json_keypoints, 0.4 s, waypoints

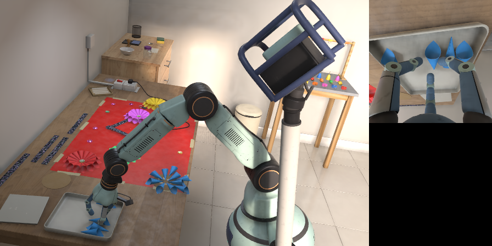R 529 133 782, 21 -2 -98, 58 80 11, 37, tips 0 -27 147, 23 13 146, -23 13 147. Base. Camera 218 1137 1722, 4 -89 -45, -99 -11 13
{"arm": {"points": [503.2, 136.3, 898.8, 512.1, 110.4, 778.5, 545.7, 156.5, 784.8], "thumb": [0.0, -26.8, 146.9], "index": [22.9, 13.0, 146.1], "middle": [-23.5, 13.4, 146.6]}, "base": [0.0, 0.0, 0.000]}

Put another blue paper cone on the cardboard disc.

{"arm": {"points": [497.9, 135.3, 894.0, 507.3, 109.4, 773.6, 540.0, 156.9, 780.0], "thumb": [0.0, -27.2, 146.9], "index": [22.4, 12.9, 146.2], "middle": [-24.0, 13.1, 146.6]}}
